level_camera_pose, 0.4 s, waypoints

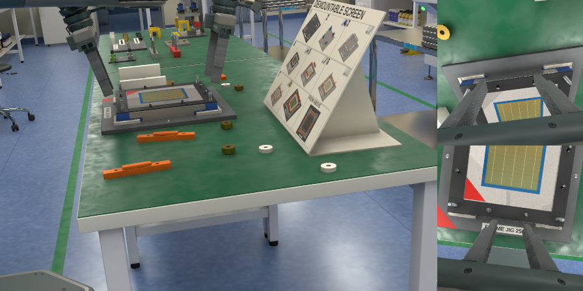R -311 307 1384, 25 97 4, 18 0 -98, 49. L -38 305 1455, -24 97 -5, 19 0 -98, 89. Base. Camera 385, -2 33 94, 100 7 0
R422577596525597504518500402049 L490576614476597495519500402089 B500500500

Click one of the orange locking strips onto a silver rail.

R443571568512599501507500400048 L467568644484599495527500404089
